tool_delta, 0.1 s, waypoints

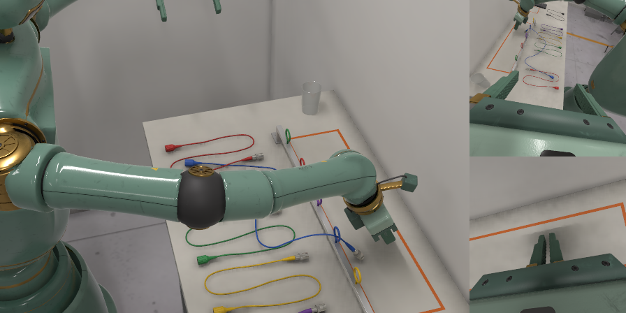R 279 961 843, 45 89 11, 24 0 -97, 8. L -108 712 1276, 21 57 -79, -97 -1 -26, 110. Camera 997, -1 67 75, 100 2 0

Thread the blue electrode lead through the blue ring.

R497502498499497503508 L500500500500500500500
